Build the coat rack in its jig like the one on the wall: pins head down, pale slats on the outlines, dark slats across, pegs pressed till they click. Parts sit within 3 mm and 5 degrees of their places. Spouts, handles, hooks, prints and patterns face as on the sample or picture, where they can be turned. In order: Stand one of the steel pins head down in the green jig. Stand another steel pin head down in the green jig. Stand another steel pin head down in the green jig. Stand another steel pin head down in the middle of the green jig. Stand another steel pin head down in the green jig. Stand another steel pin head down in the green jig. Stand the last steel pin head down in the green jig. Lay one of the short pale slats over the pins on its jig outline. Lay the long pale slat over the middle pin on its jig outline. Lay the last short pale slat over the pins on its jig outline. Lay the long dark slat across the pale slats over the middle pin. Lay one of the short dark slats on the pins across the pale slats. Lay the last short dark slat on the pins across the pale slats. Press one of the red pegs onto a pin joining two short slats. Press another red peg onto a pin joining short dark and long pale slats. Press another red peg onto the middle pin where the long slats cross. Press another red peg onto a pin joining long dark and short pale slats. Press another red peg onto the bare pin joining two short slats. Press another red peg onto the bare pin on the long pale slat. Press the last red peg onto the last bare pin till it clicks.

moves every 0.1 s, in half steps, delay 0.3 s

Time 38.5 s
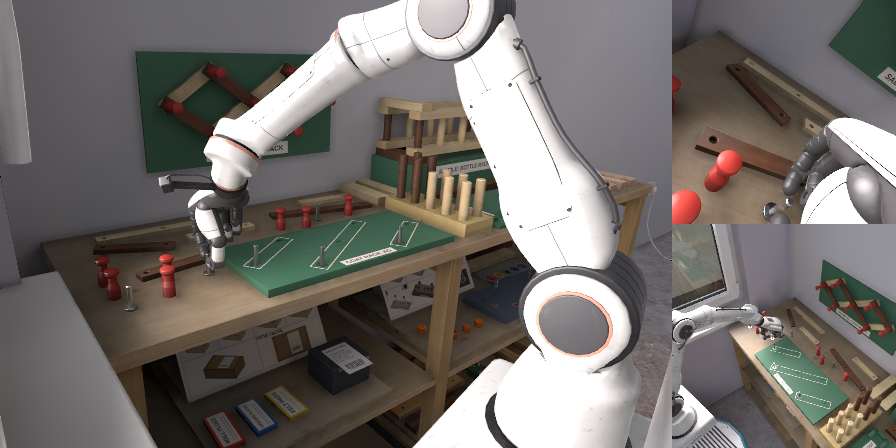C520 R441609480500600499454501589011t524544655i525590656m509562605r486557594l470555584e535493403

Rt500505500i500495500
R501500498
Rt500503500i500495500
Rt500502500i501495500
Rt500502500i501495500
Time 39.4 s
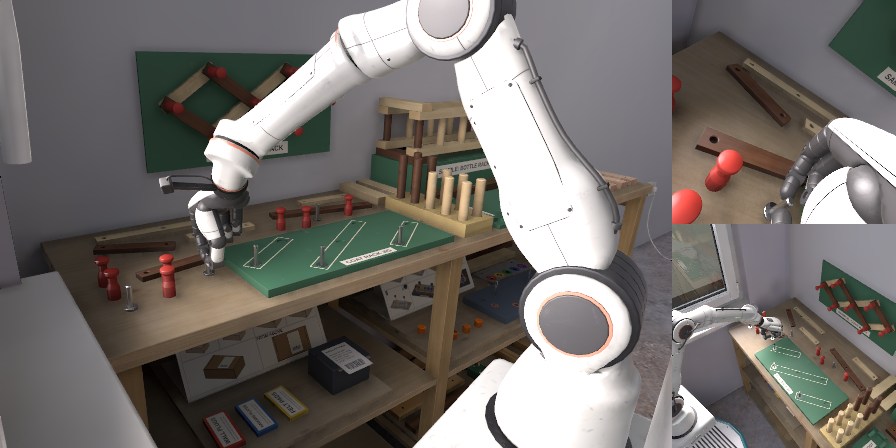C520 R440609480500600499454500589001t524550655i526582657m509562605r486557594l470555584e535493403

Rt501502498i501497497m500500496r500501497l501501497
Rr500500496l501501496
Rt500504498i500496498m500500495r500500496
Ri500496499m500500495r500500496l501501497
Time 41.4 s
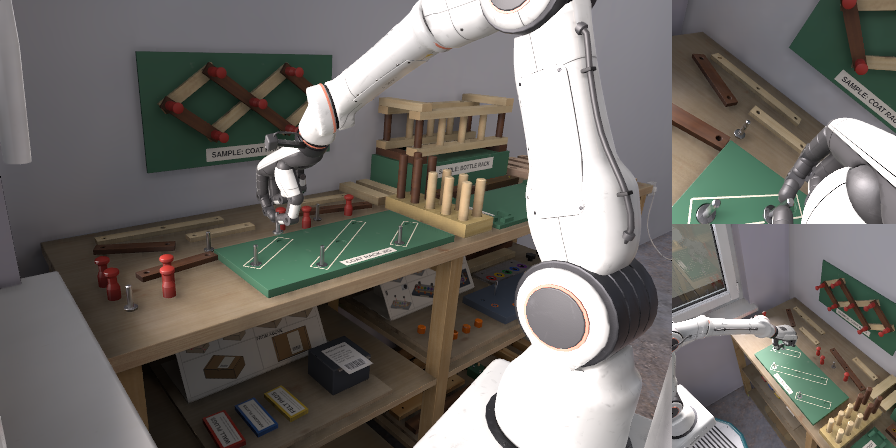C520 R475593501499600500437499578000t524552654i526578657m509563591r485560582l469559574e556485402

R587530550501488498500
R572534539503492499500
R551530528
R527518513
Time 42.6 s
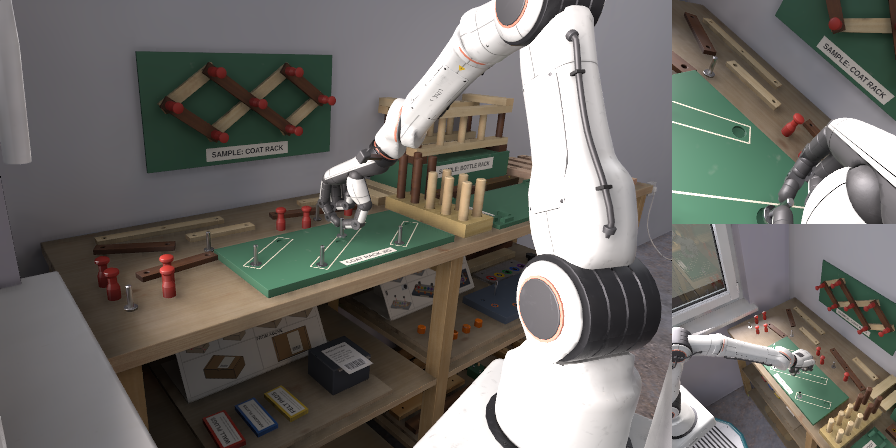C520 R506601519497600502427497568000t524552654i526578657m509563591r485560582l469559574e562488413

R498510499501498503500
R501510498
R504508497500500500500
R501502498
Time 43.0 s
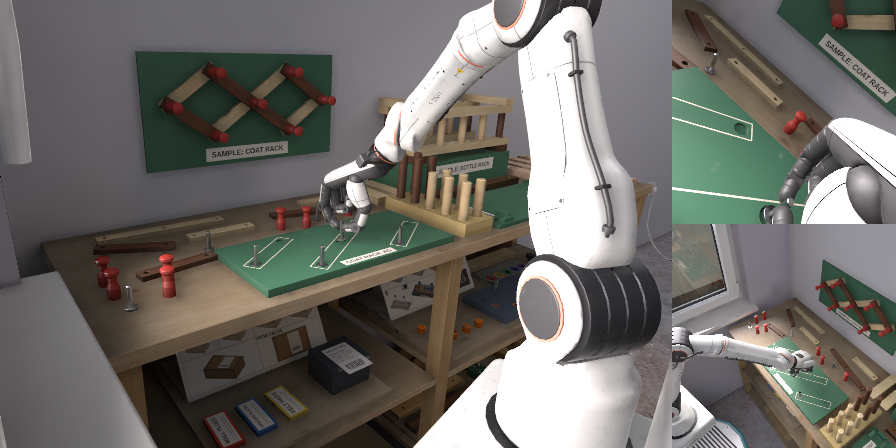C520 R506603519497600502427497568000t524552654i526578657m509563591r485560582l469559574e562489414

hold
hold
hold
R501500498t500502500i500498499
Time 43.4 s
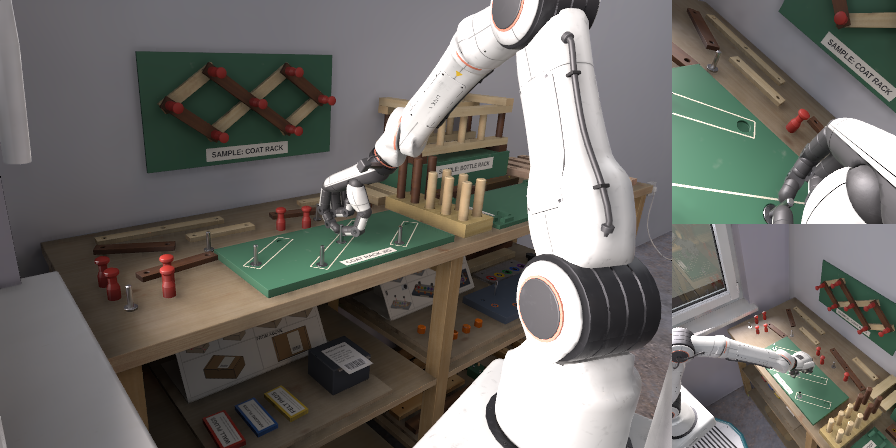C520 R506605519497600502426496568000t524552654i526578657m509563591r485560582l469559574e562489415

Rt500500499i500499500
R501500498t500499500i500501500
Rt500498500i500502500
Rt500498500i500503500
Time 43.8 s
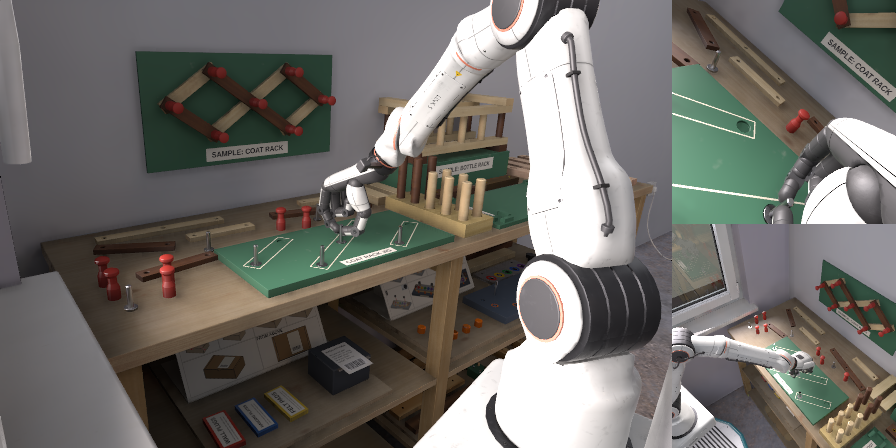C520 R506605519497600502426496568000t524552654i526578657m509563591r485560582l469559574e562489415

R501496498t500497500i499503500
R501478498t501492500i499509500m500499505r500498503l500499502
R495460497t500494500m500499508r501497505l501497507
R469452494t500497500m500500509r501496506
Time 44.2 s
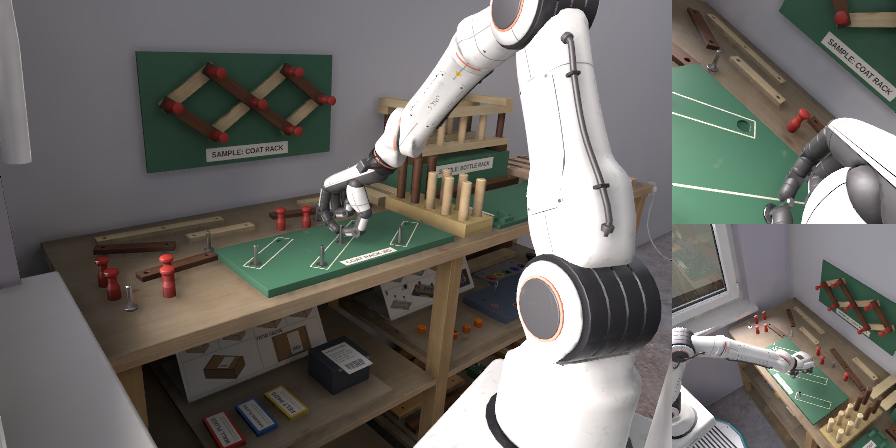C520 R506606519497600502426496568001t524550654i526580657m509563591r485560582l469559574e562489415

R439456492m500500508r500499507l500500504
R410470490i500500499m500500503r499501505l500500502
R396490486499500497500m500500503r499501505l500500502
R388498484m500500502r500500503l501500502
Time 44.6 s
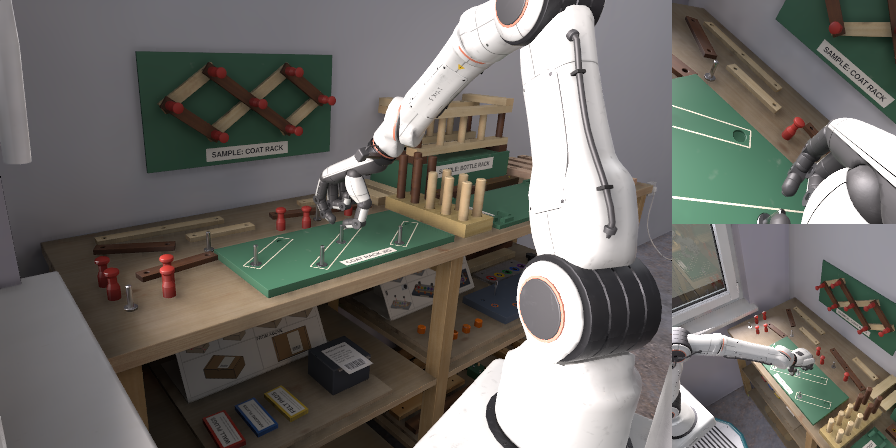C520 R503599519496600502426496568012t524543654i525589657m509562599r486557587l470556580e562488412

R390498485498500499500l501500502
R390498485m500500501
R388498484m500500501l500499501
R390500485500500500500l500499501
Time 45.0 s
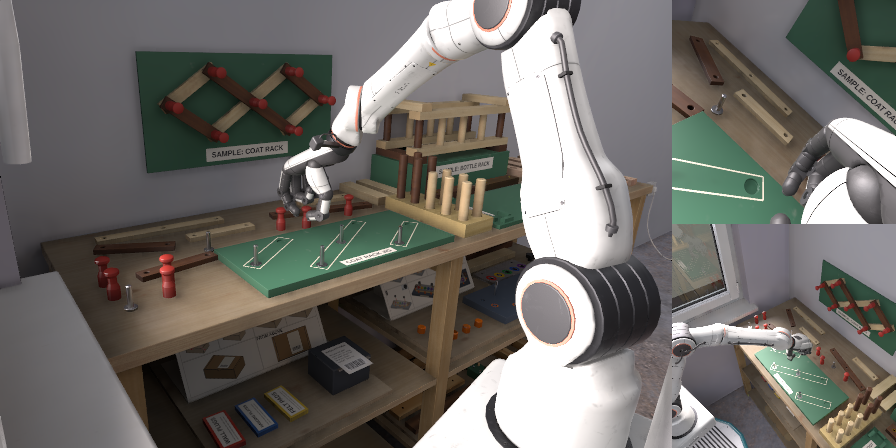C520 R482596516499600501426499568011t524543654i525589656m509562604r486557593l469556582e554490413

R391502486
R391512486
R401518485
R426520489
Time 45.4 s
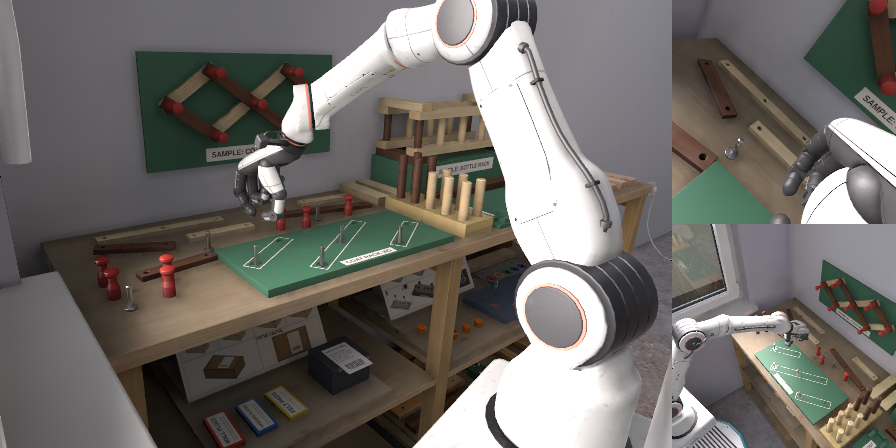C520 R458596513500600499426501568011t524543654i525589656m509562605r486557594l469555584e544495417

R449514493501498503500
R477508496
R494500499
hold
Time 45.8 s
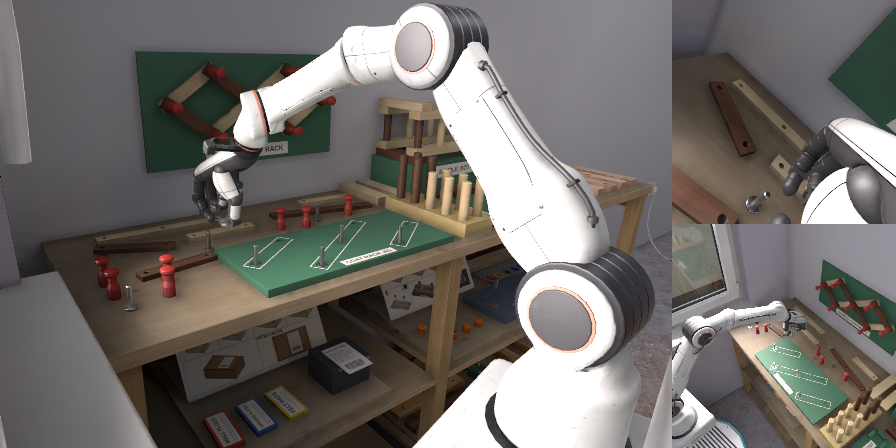C520 R437600511501600499426501568011t524543654i525589656m509562605r486557594l469555584e532503421

hold
hold
hold
hold
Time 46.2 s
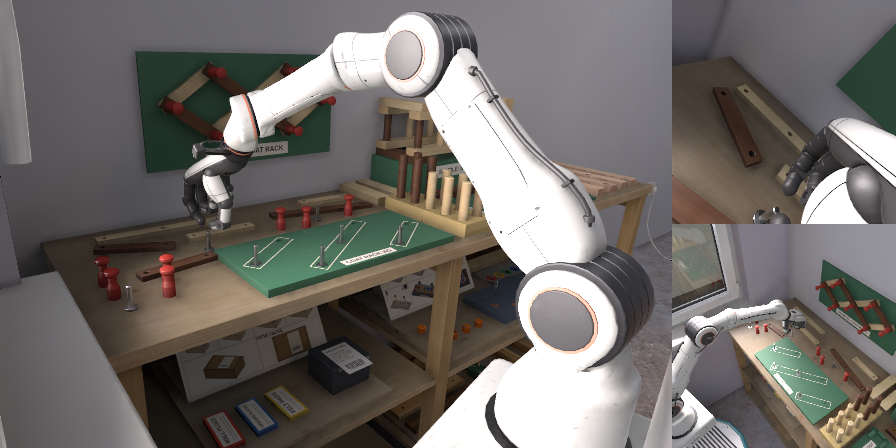C520 R433601510500600499426501567011t524543654i525589656m509562605r486557594l469555584e530505422

R504498500
hold
hold
hold
R500516500
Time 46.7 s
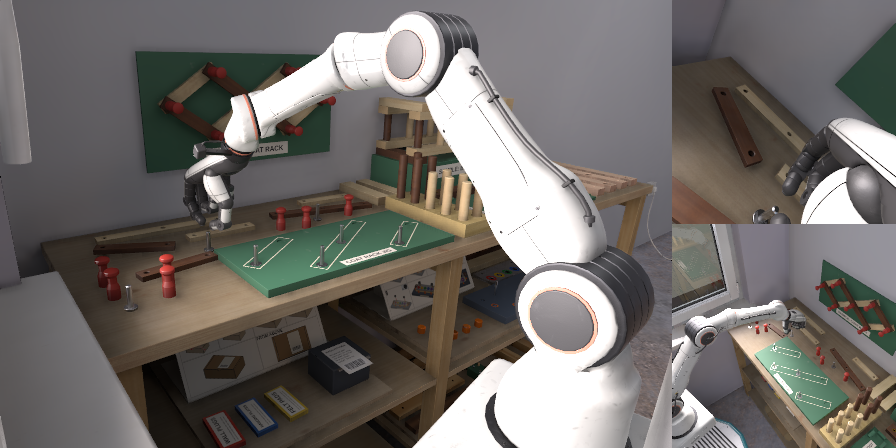C520 R433601510500600499426500567011t524543654i525589656m509562605r486557594l469555584e531504421

R500532500500502500500
R501538498
R501526498500500500500
R501514498
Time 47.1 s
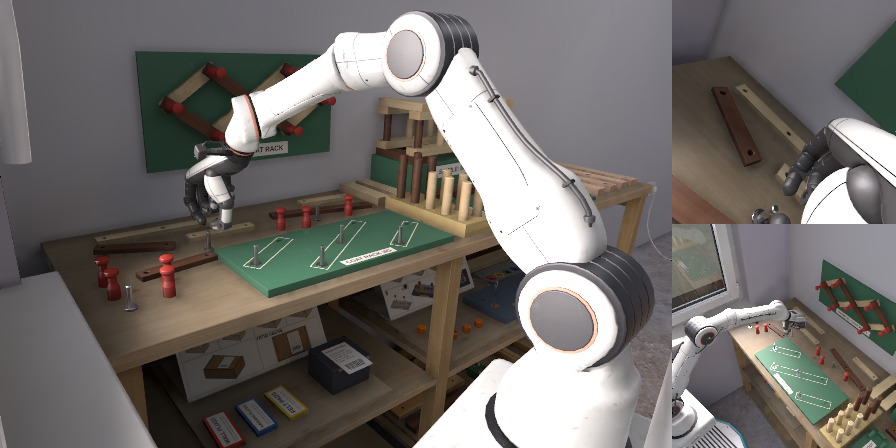C520 R433602511500600499426500567011t524543654i525589656m509562605r486557594l469555584e530505422

hold
hold
hold
hold
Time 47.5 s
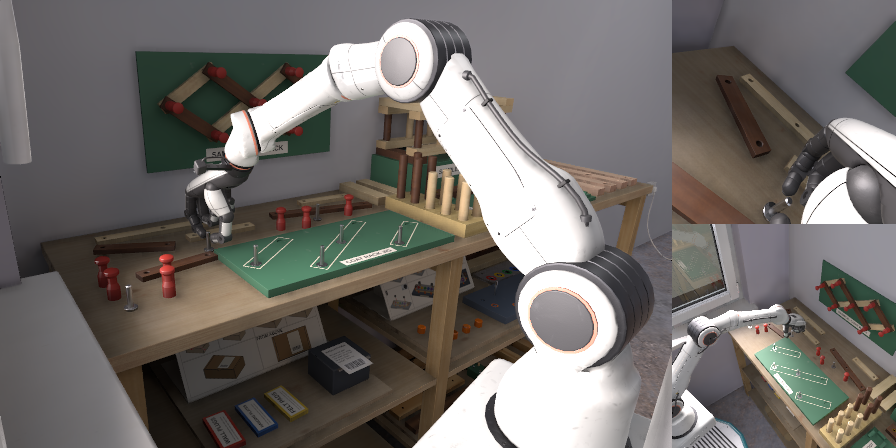C520 R433609510500600499426501568011t524543654i525589656m509562605r486557594l469555584e529507423

R502500501t500505500i500495500
hold
R501500498i500495500
R501498498t500502500i500495500
Rt500502500i500495500
Rt500503500i500495500
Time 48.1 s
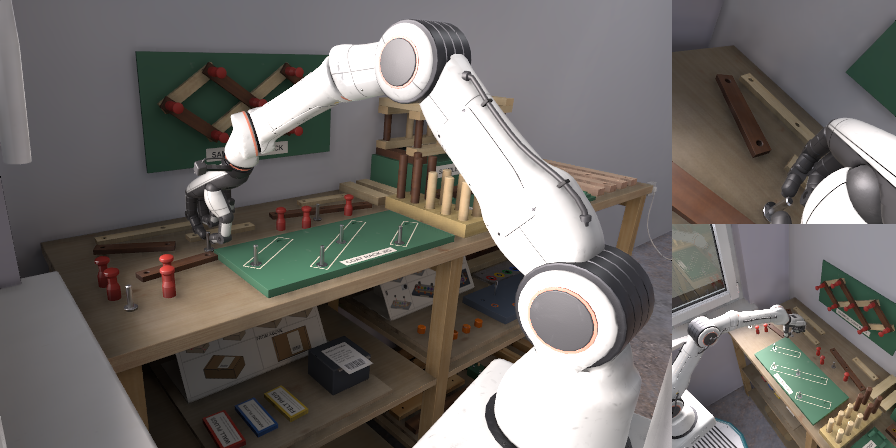C520 R433609510500600499426501568006t524547654i525586656m509562605r486557594l469555584e529507423

Rt500503500i500495500
Rt500504500i501495500
Rt500499500i500499499
Rt501502499i501498498m500500498r500501498l501501498
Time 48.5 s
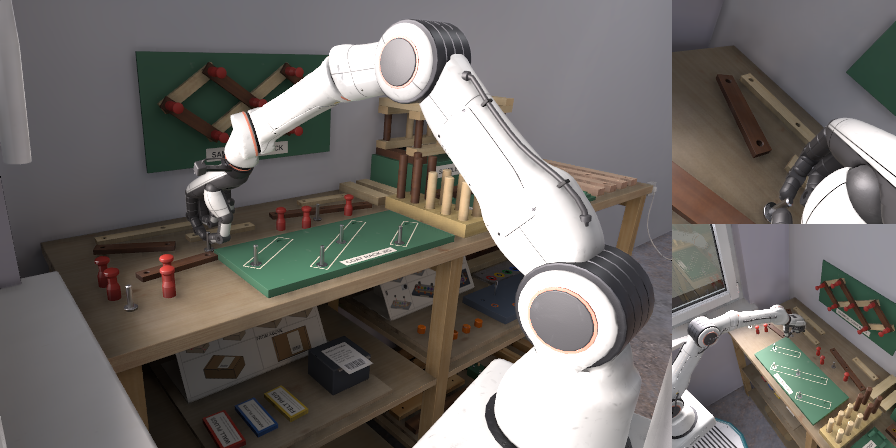C520 R433609510500600499426501568000t524550654i526581657m509562605r486557594l469555584e529507423

Rt501503498i501497497m500499495r500500496l501501496
Rt501504498i501496498r500500496
Rm500500495r500500496l501501496
Rt500503499m500500495r500500496l501501497
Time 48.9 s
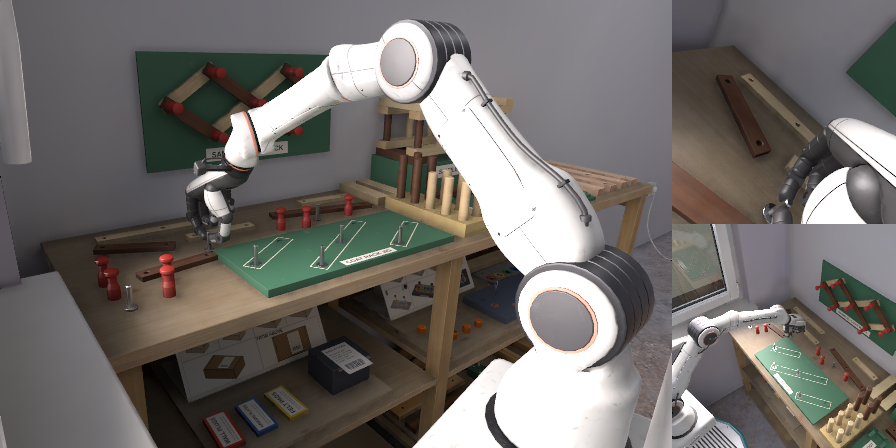C520 R433609510500600499426501568000t524550655i526579657m509562605r486557593l470556584e529507423

R503496499i500497499m500500496r500500496l500501497
R503484499m500500496r500501496l500501497
R504472500
R521460503m500501497r500501497l500501497
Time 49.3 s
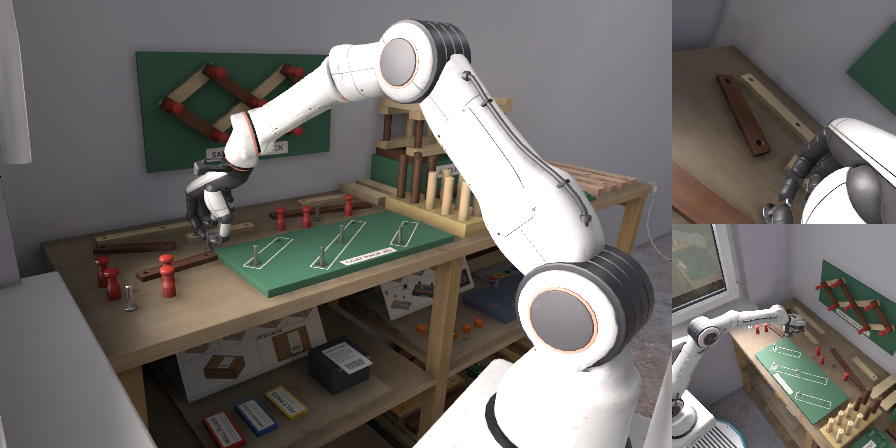C520 R433609510500600499426501568000t525551654i527578656m509561598r486557588l470557579e529507423

R545456506
R571456511502500501500t500504499m500502498r499502498
R590470515502500501500
R596486516501500503500
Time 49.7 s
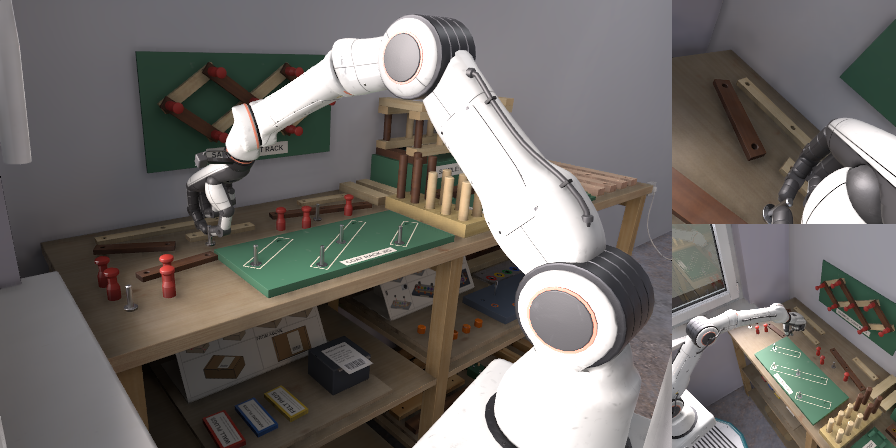C520 R435604511500600499426501568000t524551654i526578657m509562593r486558584l470558575e531505422

R600496518
R598506517500500500500
R588512514500500500500
R563518509500500500500
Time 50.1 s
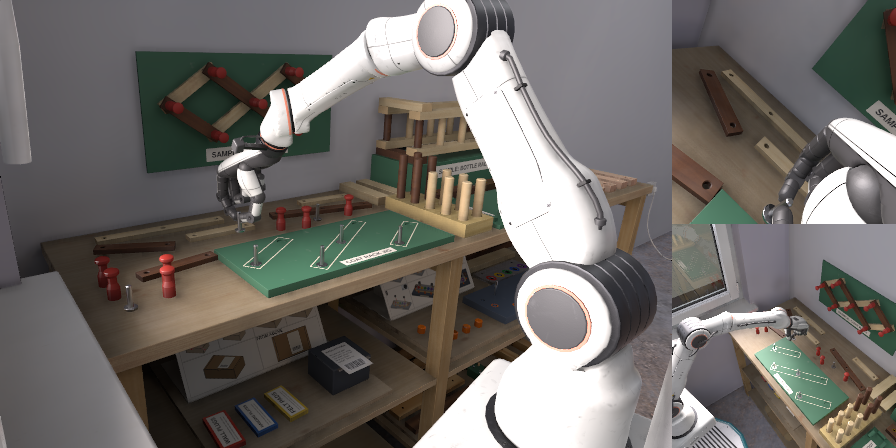C520 R452598514498600501426498568000t524552654i526578657m509564591r486559582l469559574e541497418

R540516506
R520510502
hold
hold
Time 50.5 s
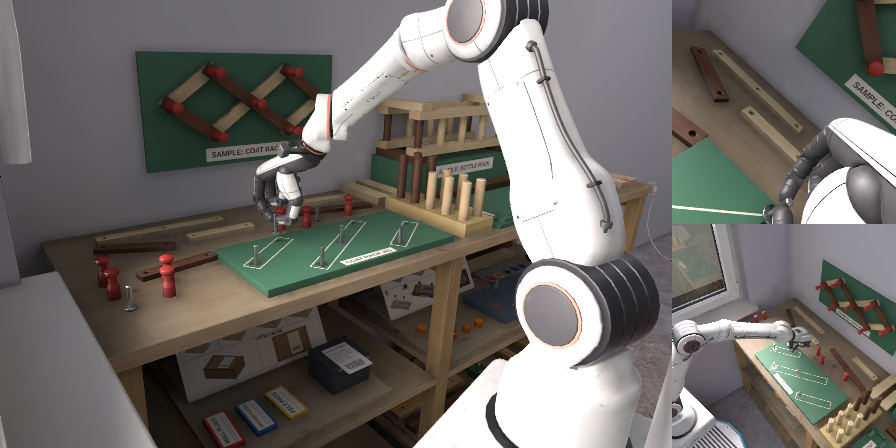C520 R470600517497600501426497568000t524552654i526578657m509564591r486559582l469559574e549493417

hold
hold
hold
hold
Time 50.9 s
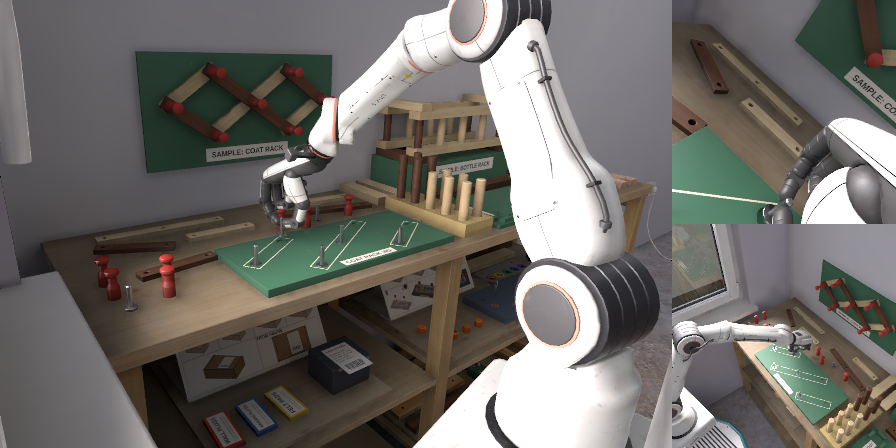C520 R473601518497600501426497568000t524552654i526578657m509564591r486559582l469559574e550493418

hold
R501506498
R501512498
R501514498
R501510498
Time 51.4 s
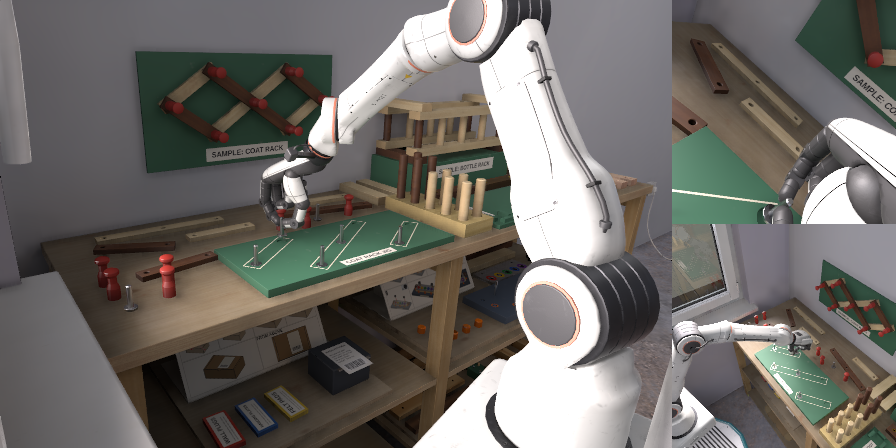C520 R473602518498600501426498568000t524552654i526578657m509564591r486559582l469559574e550493418

R501508498
R501506498
R501504498
hold
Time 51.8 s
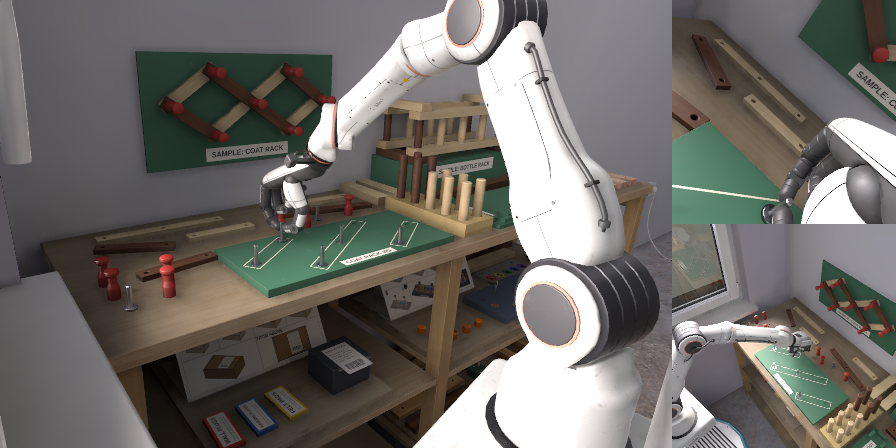C520 R473605518498600501426498568000t524552654i526578657m509564591r486559582l469559574e549494419

hold
Rt501502499
R500500500t500501500i500499500
Rt500499500i500501500
R501500498t500499500i500502500
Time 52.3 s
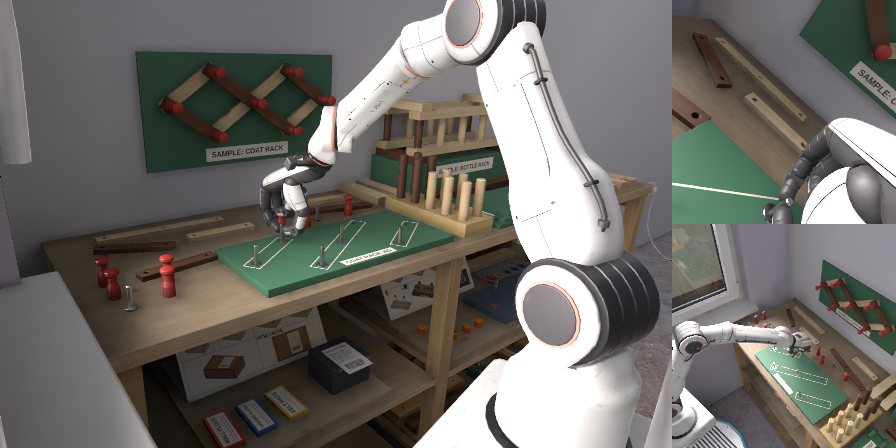C520 R473606518498600501426498568000t524552654i526578657m509564591r486559582l469559574e549494419

Rt500498500i500502500
R501496498t500497500i500503500
R501482498t500494500i499507500m500499502r500499502l500499502
R503466504t500494500i499508500m500499507r500498506l501497504
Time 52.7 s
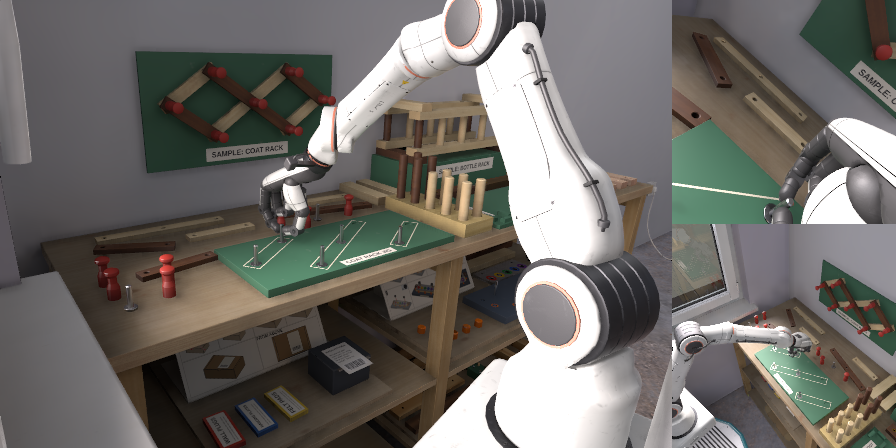C520 R473606518498600501426498568000t524550654i526580657m509564591r486559582l469559574e549494419

R512460527500504500500t500496500m500499510r500499505l501497505
R524462556500508500500t500499500m499500508r500500505l501497504
R531474576498514499500m499500506r500501505l501498504
R535484585498518499500r500500503l501500502
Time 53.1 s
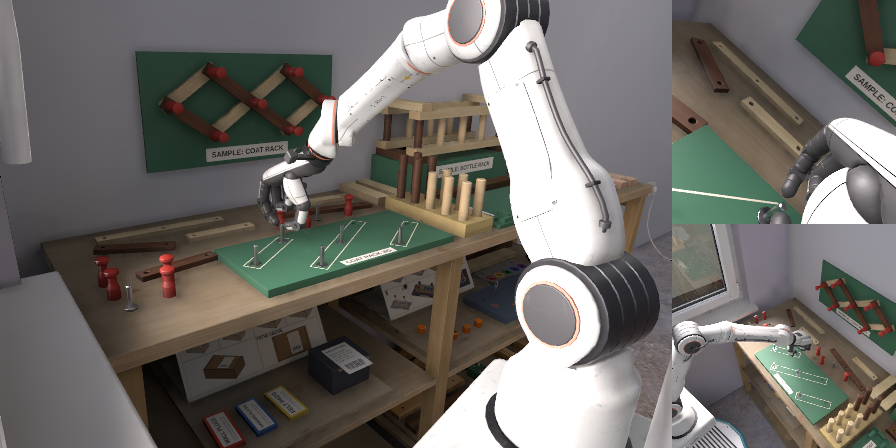C520 R473601519498600501427497568010t524544654i525588657m509562596r486558586l469556577e549494418

R537492591498522499500r500500503l501500502
R537494591501522498500m500500502l500501502
R537498591501522498500r500499502
R534500587501522498500r500499502l500501502
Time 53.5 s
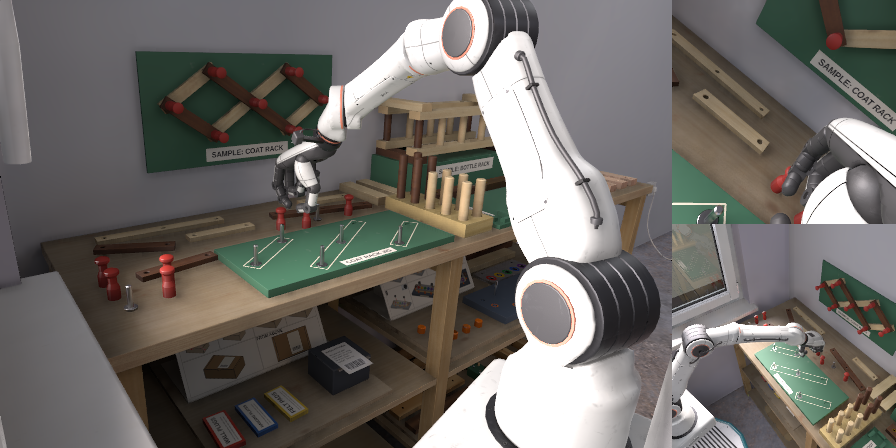C520 R479597536498600500435499576011t524544654i525589657m509562604r486558591l470555581e549498425

R534508587501520498500
R530516575503516499500
R524518556503510499500
R516514538
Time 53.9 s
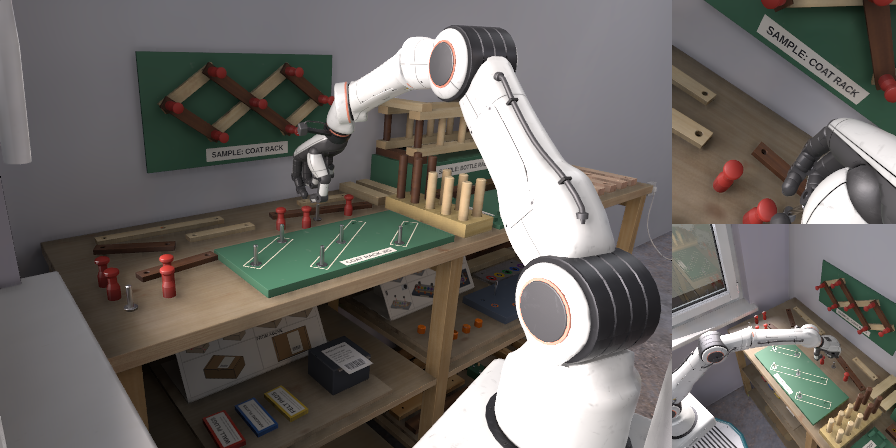C520 R487597556500600498448501586011t524544654i525590657m509562605r486557594l470555584e548507436

R507506517
hold
hold
R499498497
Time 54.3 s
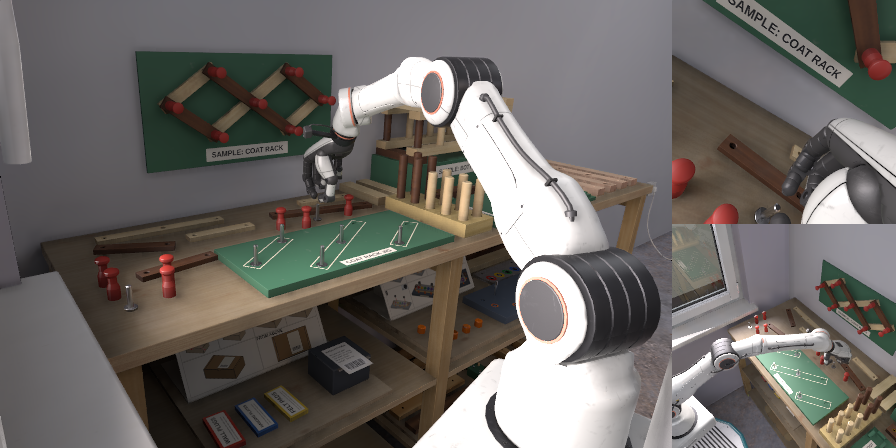C520 R492601567500600498453502588011t524544654i525590657m509562605r486557594l470555584e548518446

R501500498502502501500
R500514500
R498528499
R498534499
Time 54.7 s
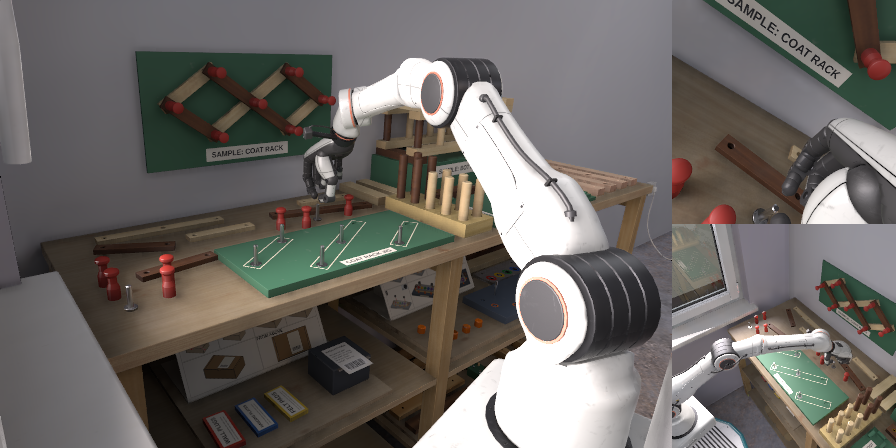C520 R492601568500600499453501589011t524544654i525590657m509562605r486557594l470555584e548518446

R499530497
R501516498
hold
hold
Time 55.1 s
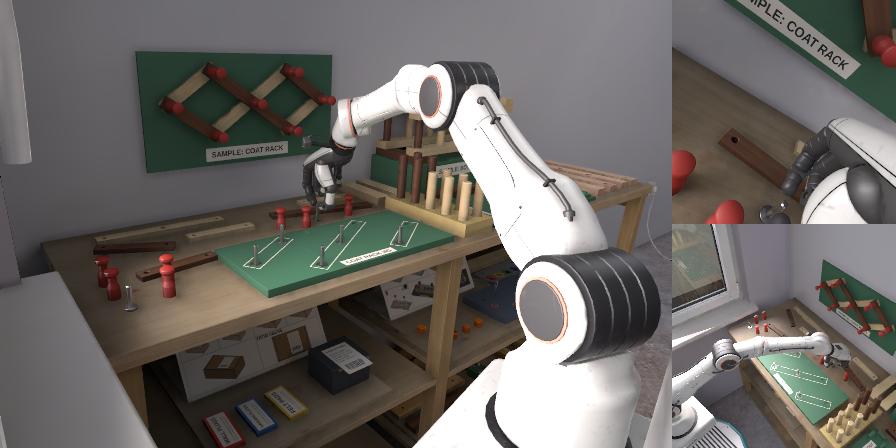C520 R491607568500600499454501589011t524544654i525590657m509562605r486557594l470555584e547519447

hold
R501500498t500503500i500496499
Rt500505500i500494499
hold
Rt500503500i500495500
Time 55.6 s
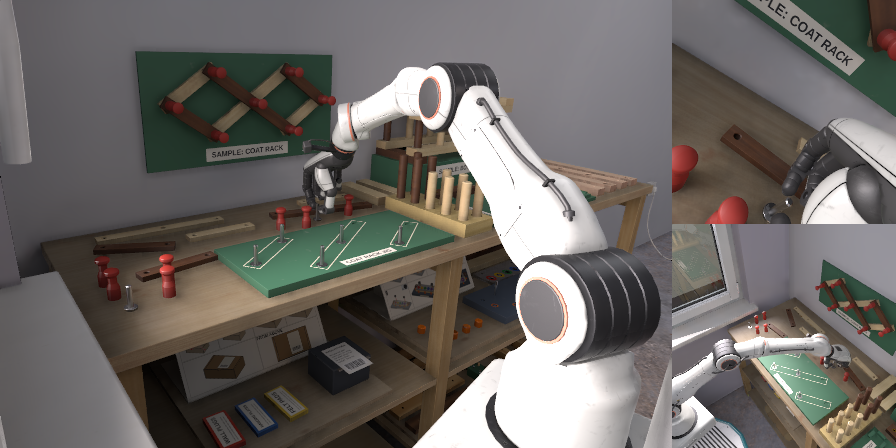C520 R492609568500600499454501589011t524544654i525590657m509562605r486557594l470555584e547520447

Rt500502500i500495500
Rt500502500i500495500
Rt500503500i500495500
Rt500504500i501495500
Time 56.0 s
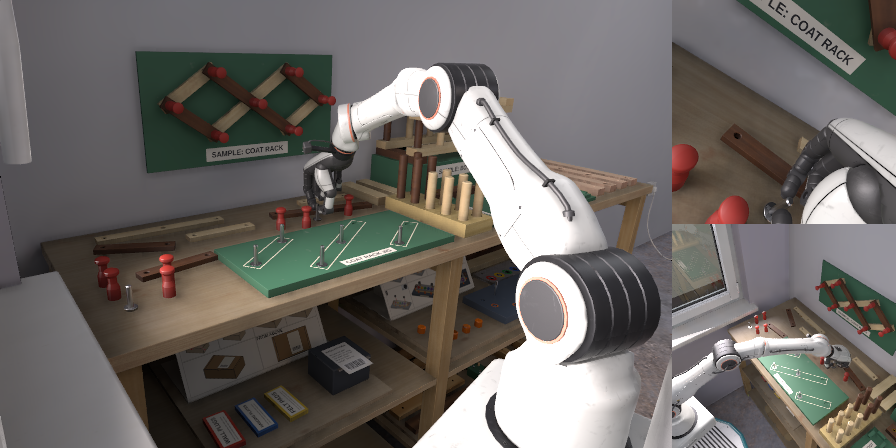C520 R492609568500600499454501589003t524549654i525584657m509562605r486557594l470555584e547520447

Rt500499500i500498500
Rt501501499i501498498m500500499r500500499l500500499
Rt501503498i501496497m500500495r500500496l501500496
hold
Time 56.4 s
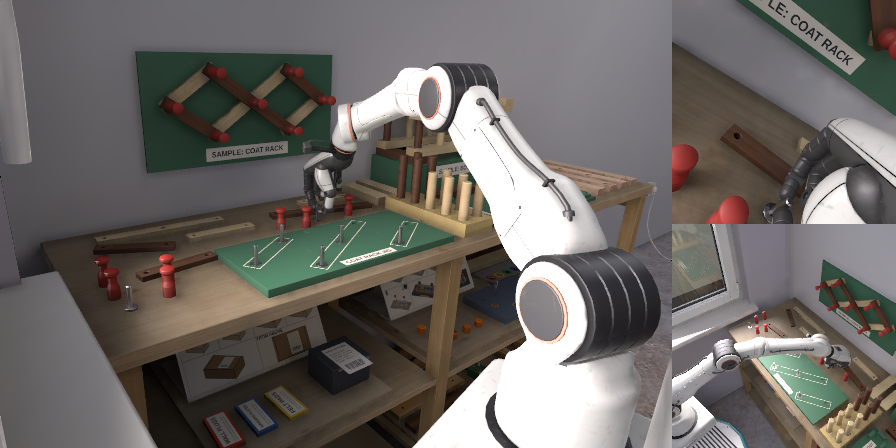C520 R492609568500600499454500589000t524551655i526579658m509562605r486557594l470555584e547520447

Rt500504499m500500495r500500496l501501496
Rm500500496r500500496l501501496
R501496498m500500496r500500496
R501484498m500500496r500501496l500501497
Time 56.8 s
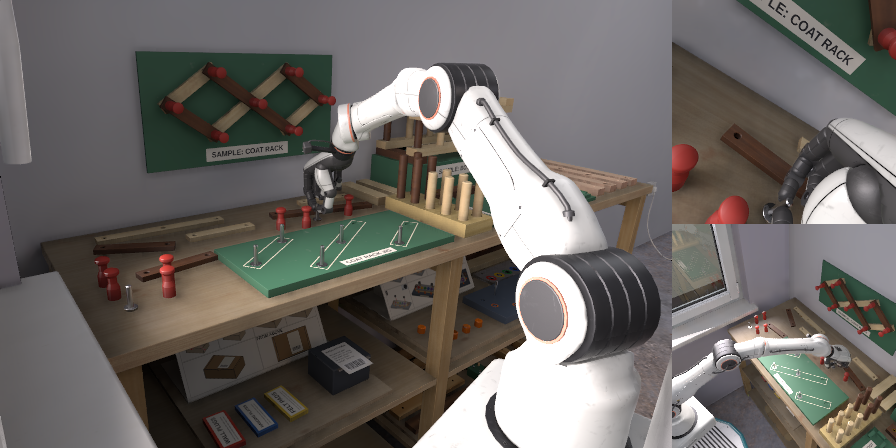C520 R492609568500600499454500589000t524551654i527578656m509562601r486557591l470556581e547520447

R503470495m500500496r500501496l500501497
R517456486
R538452473m500501497r499502498l500501498
R561460458502500501500
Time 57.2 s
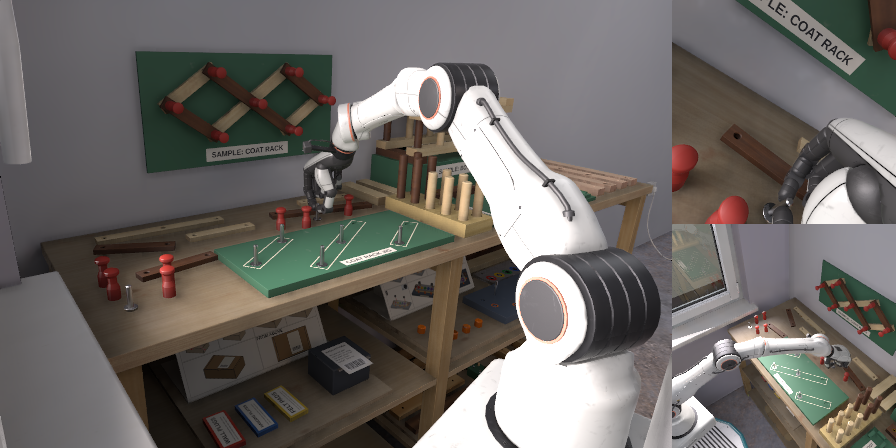C520 R492608568500600499454501589000t524552654i527578656m509562596r486557586l470557577e547520447

R576480448504500502500
R583498445i500497499r500502499
R576506448502500501500
R556512460
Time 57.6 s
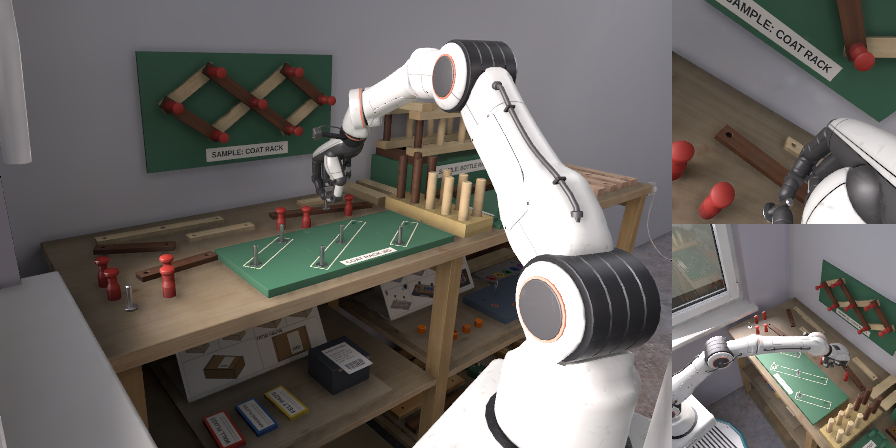C520 R499599563499600501454499589000t524552654i527578656m509563592r486559583l469558574e552510440

R534514475
R516510488
hold
R502498496
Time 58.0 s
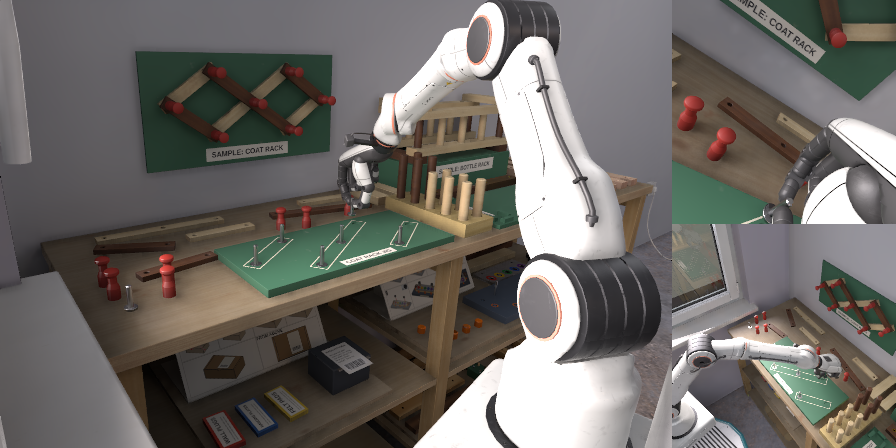C520 R515600553498600504454496589000t524552654i526579657m509563592r486560582l469558574e560499430

hold
R501500498
R501504498
R504510497
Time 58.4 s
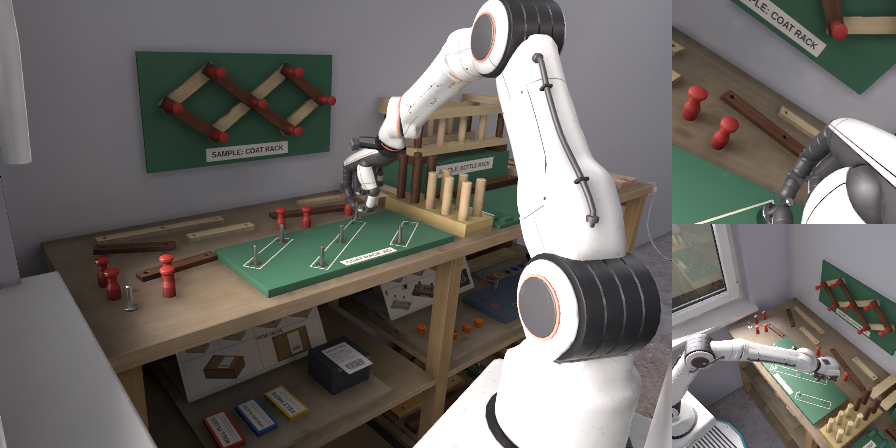C520 R517602552498600503454497589000t524552654i526579657m509563592r486561582l469558574e560498430

R504512497
R502510496
R499508497
R501506498
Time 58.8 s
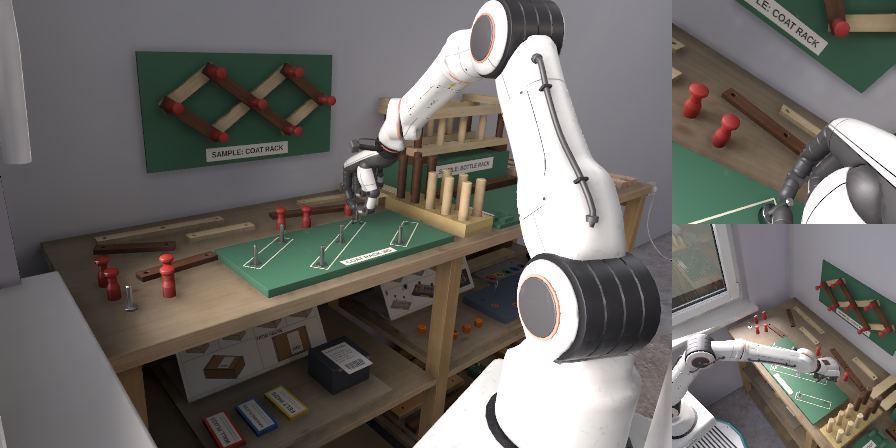C520 R517603552498600502454497589000t524552654i526579657m509563592r486561582l469558574e560499430

R501502498
hold
hold
R501500498t501502499
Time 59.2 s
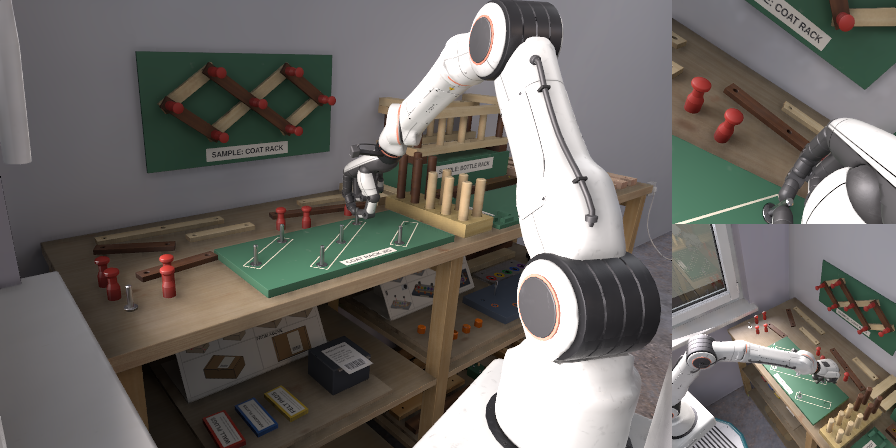C520 R517606551498600502454497589000t524552654i526579657m509563592r486561582l469558574e560499431

Rt500501500i500499500
Rt500499500i500501500
Rt500499500i500502500
Rt500498500i500502500
R501496498t500497500i500502500
R501480498t500494500i499507500m500500502r500499502l500499502
R497464494t500494500i499508499m500499507
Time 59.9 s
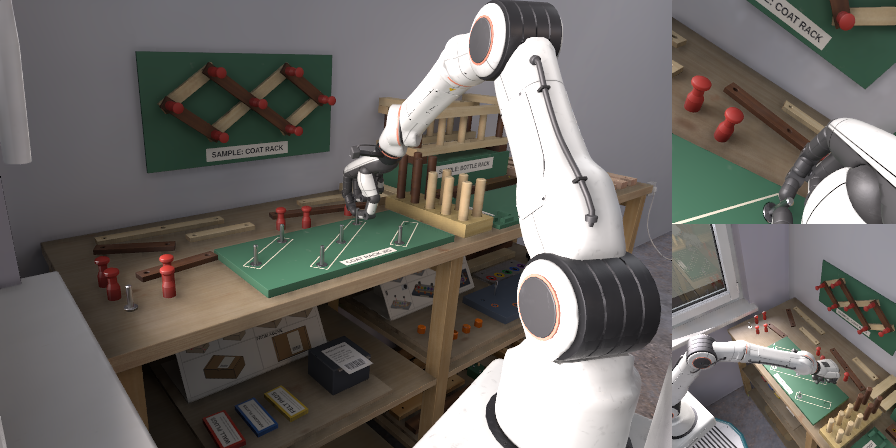C520 R517606551498600502454497589000t524551654i526580657m509563592r486561582l469558574e560499431

R473462470500498500500m500500509r500496505l501498508
R447472443500494500500m500500508r500497506
R432478429503486499500m500499505r500497505l500500504
R428480424504480497500m500500503r500500503l500500503
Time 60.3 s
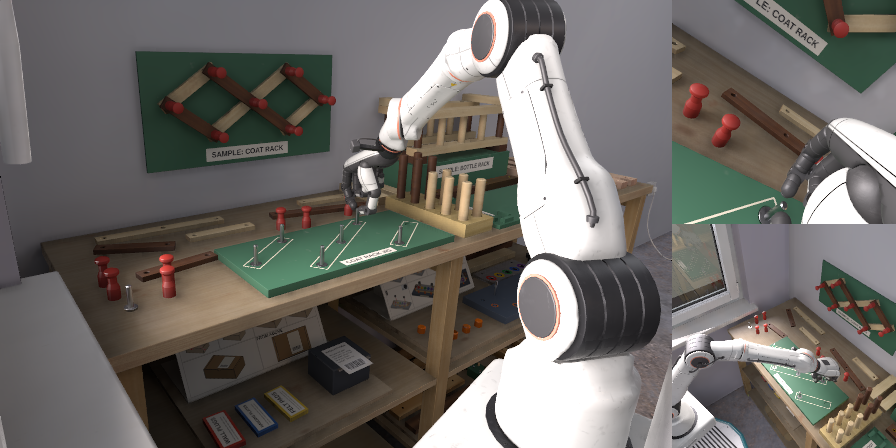C520 R516601551498600503454497589009t524544654i525588656m509562597r486559584l469557576e560498430

R427484421504474497500m500500503r500500503
R427488421502470496500
R428490422502468496500r500500502l501499501
R427492421503466499500r500501502
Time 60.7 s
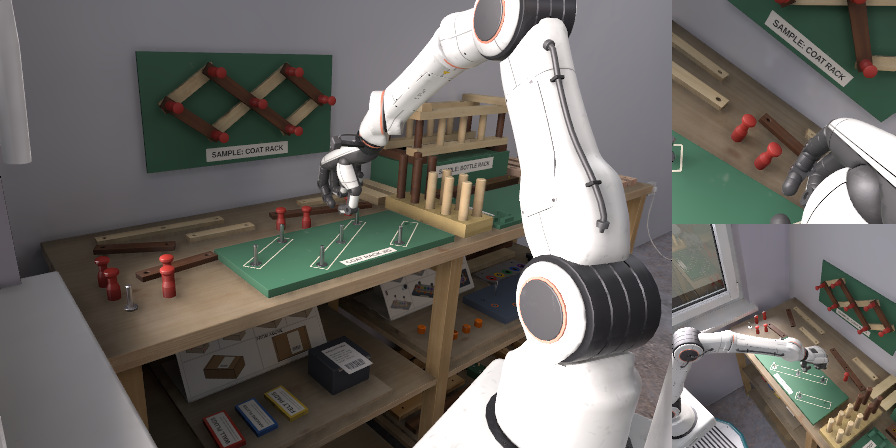C520 R502597536499600505444495583011t524543654i525589656m509562603r486556590l469556583e558493420

R427496421503466499500
R426498423503466499500
R428498424503466499500
R428498422501466498500
